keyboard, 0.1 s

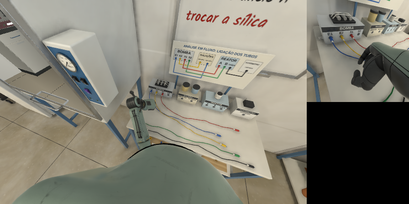R -49 706 501, -17 94 28, 94 6 35, 12, tips 22 34 129, 23 79 130, 8 52 89, -14 49 80. Base. Camera 756, 0 79 62, 100 0 0

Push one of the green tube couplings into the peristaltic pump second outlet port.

> a6 f1 s10 i1 q4
